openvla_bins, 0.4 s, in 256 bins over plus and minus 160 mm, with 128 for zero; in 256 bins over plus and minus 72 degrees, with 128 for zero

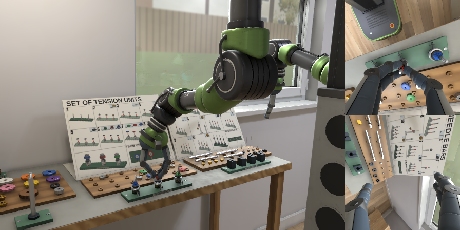R 355 -58 1242, -29 58 76, -39 -80 46, 126, tips 0 -75 146, 12 74 147, -12 74 147. L -50 186 962, 8 98 20, -99 10 -13, 1, tips 0 10 145, 12 -9 146, -12 -8 147. Base. Camera 423, 2 -98 -19

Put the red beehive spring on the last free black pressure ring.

128 128 128 128 128 128 255 128 128 128 128 128 128 128 128 128 127 131 128 128 128 128 0 128 128 128 128 129 127 128 128 127 128 128 128
